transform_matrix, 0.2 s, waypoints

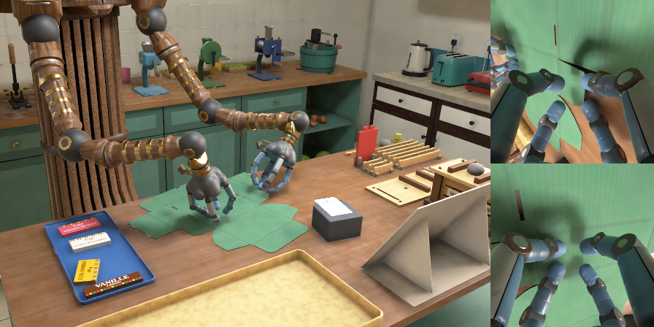R 757 -50 27, 0 36 -93, 70 66 26, 33, tips 0 -25 178, 27 0 179, 0 27 179, -25 -1 178. L 753 197 38, 1 -71 -71, -71 49 -50, 38, tips 0 30 180, 27 0 179, 0 -28 178, -31 2 180. Base. Camera 1764 -1063 807, -61 69 -39, 75 67 2
right matrix: -0.711 0.703 -0.001 0.757 0.655 0.663 0.362 -0.050 0.256 0.257 -0.932 0.027; gripper: 0.033; thumb: 0.000 -0.025 0.178; index: 0.027 0.000 0.179; middle: 0.000 0.027 0.179; ring: -0.025 -0.001 0.178
left matrix: -0.701 -0.713 0.010 0.753 -0.508 0.490 -0.708 0.197 0.500 -0.502 -0.706 0.038; gripper: 0.038; thumb: 0.000 0.030 0.180; index: 0.027 0.000 0.179; middle: 0.000 -0.028 0.178; ring: -0.031 0.002 0.180
base: 0.000 0.000 0.000

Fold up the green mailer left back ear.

right matrix: -0.711 0.704 0.000 0.755 0.653 0.660 0.372 -0.049 0.262 0.264 -0.928 0.014; gripper: 0.052; thumb: 0.000 -0.044 0.185; index: 0.028 0.000 0.179; middle: 0.000 0.028 0.179; ring: -0.039 -0.003 0.183
left matrix: -0.701 -0.713 0.010 0.754 -0.441 0.423 -0.791 0.193 0.560 -0.559 -0.611 0.045; gripper: 0.037; thumb: 0.000 0.029 0.180; index: 0.028 0.000 0.178; ring: -0.027 -0.003 0.179
